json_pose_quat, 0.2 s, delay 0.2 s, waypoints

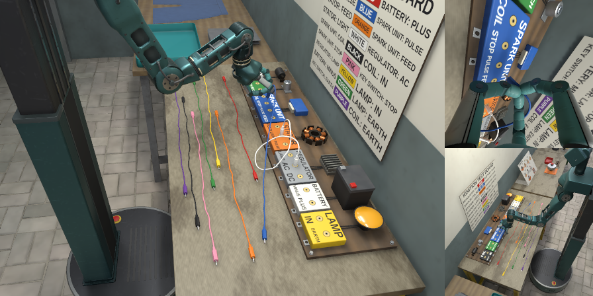R 568 137 118, 72 -1 -69, 69 -12 72, 1, tips 0 -5 133, 9 5 138, -9 5 137. Base. Camera 233 -894 755, 13 75 -65, 99 -14 3
{"arm": {"position": [0.568, 0.137, 0.118], "rotation": [0.264, 0.689, 0.609, 0.291], "gripper": 0.001, "thumb": [0.000, -0.005, 0.133], "index": [0.009, 0.005, 0.138], "middle": [-0.009, 0.005, 0.137]}, "base": [0.000, 0.000, 0.000]}

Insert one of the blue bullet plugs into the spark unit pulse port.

{"arm": {"position": [0.581, 0.136, 0.086], "rotation": [0.308, 0.633, 0.638, 0.312], "gripper": 0.000, "thumb": [0.000, 0.003, 0.127], "index": [-0.009, -0.005, 0.122], "middle": [0.008, -0.005, 0.122]}}
